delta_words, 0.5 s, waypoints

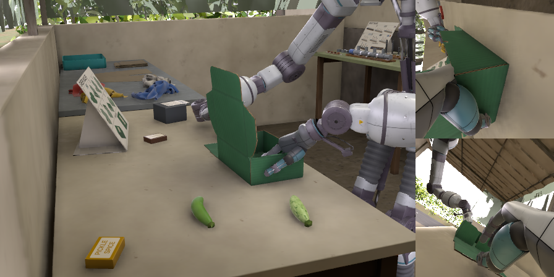R 60 464 1697, 25 57 -79, 18 -82 -54, 21, tips 21 37 153, 30 79 155, 6 79 155. L 161 472 1260, -74 57 -35, 30 -19 -94, 5, tips 16 -38 153, 28 -64 153, 6 -62 151. Base. Camera 1285, -1 28 96, 100 3 0

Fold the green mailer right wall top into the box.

R left 7 down 16 near 19 tipaway 0 close 1t500500500i500500500m500500500 L left 1 down 13 near 3 tipnear 1 tipleft 3 close 5t508474492i501515494m500502499 B500500500
